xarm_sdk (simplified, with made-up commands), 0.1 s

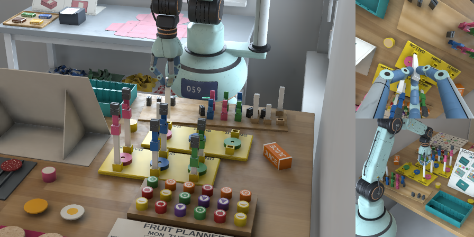R 478 -29 180, -1 0 -100, 2 100 0, 7, tips 0 -11 145, 10 6 145, -11 6 146. Base. Camera 1990 338 862, -87 -19 -46, -22 98 1
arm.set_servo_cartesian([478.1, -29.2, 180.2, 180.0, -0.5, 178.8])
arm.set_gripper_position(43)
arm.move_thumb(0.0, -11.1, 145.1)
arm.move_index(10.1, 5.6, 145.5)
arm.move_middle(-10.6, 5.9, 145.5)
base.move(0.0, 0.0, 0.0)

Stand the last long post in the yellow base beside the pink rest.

arm.set_servo_cartesian([478.1, -29.2, 177.2, 180.0, -0.5, 178.8])
arm.set_gripper_position(0)
arm.move_thumb(0.0, -2.8, 140.9)
arm.move_index(-3.7, 0.2, 137.5)
arm.move_middle(3.4, -0.4, 137.5)
base.move(-0.1, 0.1, 0.0)
